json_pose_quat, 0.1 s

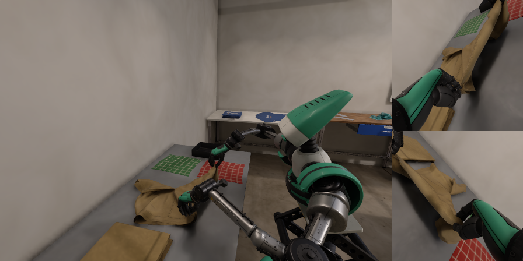R 512 -151 149, 11 3 -99, 97 22 12, 0, tips 14 43 122, 19 59 125, 4 58 126, -13 52 121, -28 53 109. L 575 209 108, 6 -5 -100, -72 69 -8, 0, tips 15 -50 120, 20 -62 126, 4 -48 123, -12 -50 122, -27 -52 109. Base. Camera 407 884 681, 20 -94 -29, -98 -20 -1
{"right": {"position": [0.512, -0.151, 0.149], "rotation": [0.036, 0.624, 0.779, 0.047], "gripper": 0.000, "thumb": [0.014, 0.043, 0.122], "index": [0.019, 0.059, 0.125], "middle": [0.004, 0.058, 0.126], "ring": [-0.013, 0.052, 0.121], "little": [-0.028, 0.053, 0.109]}, "left": {"position": [0.575, 0.209, 0.108], "rotation": [0.018, -0.393, 0.919, -0.035], "gripper": 0.000, "thumb": [0.015, -0.050, 0.120], "index": [0.020, -0.062, 0.126], "middle": [0.004, -0.048, 0.123], "ring": [-0.012, -0.050, 0.122], "little": [-0.027, -0.052, 0.109]}, "base": [0.000, 0.000, 0.000]}

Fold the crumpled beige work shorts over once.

{"right": {"position": [0.492, -0.151, 0.128], "rotation": [0.027, 0.621, 0.783, 0.036], "thumb": [0.019, 0.069, 0.108], "index": [0.020, 0.040, 0.117], "middle": [0.005, 0.047, 0.120]}, "left": {"position": [0.563, 0.210, 0.093], "rotation": [0.013, -0.381, 0.924, -0.027], "thumb": [0.019, -0.071, 0.108], "index": [0.020, -0.040, 0.118], "middle": [0.005, -0.045, 0.121]}}
